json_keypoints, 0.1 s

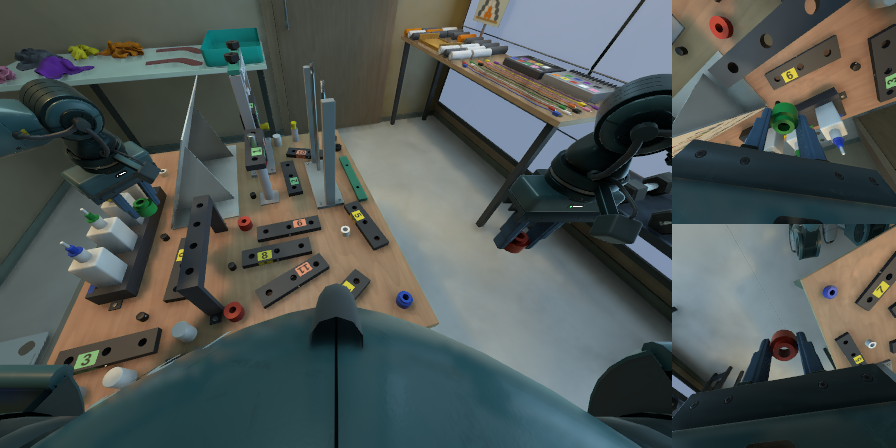R 336 -300 231, 1 0 -100, -1 100 0, 35. L 447 403 200, 11 18 -98, -86 51 0, 35. Base. Head 0 50. Camera 106 0 546, 64 0 -77, 0 -100 0
{"right": {"points": [334.8, -300.6, 350.5, 335.7, -327.5, 230.4, 335.3, -272.5, 230.7]}, "left": {"points": [433.6, 381.6, 317.6, 423.0, 416.8, 200.1, 470.3, 389.0, 200.3]}, "base": [0.0, 0.0, 0.000], "head": [0.001, 0.873]}

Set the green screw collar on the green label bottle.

{"right": {"points": [334.9, -300.4, 350.5, 335.6, -309.9, 230.4, 335.5, -289.9, 230.5]}, "left": {"points": [441.4, 427.7, 323.6, 441.6, 454.4, 206.2, 460.4, 447.0, 206.3]}, "base": [-0.1, 0.1, 0.000], "head": [0.001, 0.872]}
